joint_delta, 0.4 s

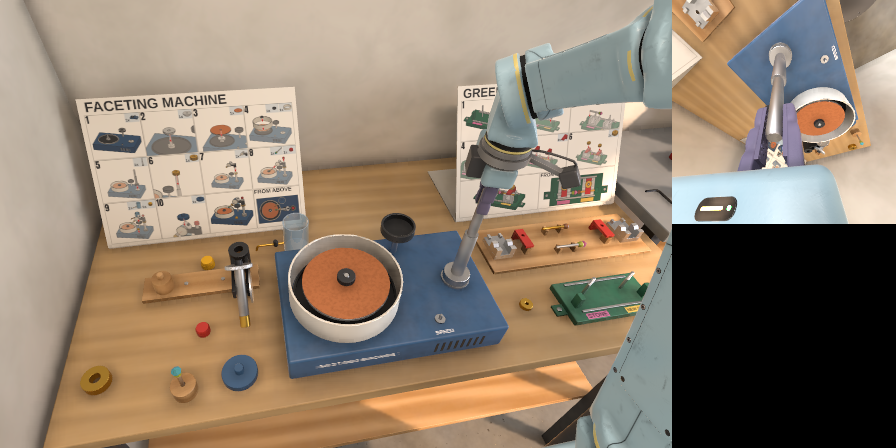R joints 90 10 -8 115 -16 65 -96, 13 -393 260, 0 0 -100, 35 94 0, 15. Torso joints 477. Base. Camera 344 29 690, -16 -69 -71, -98 19 4

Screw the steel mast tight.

R436503435499516498956493 B500500500
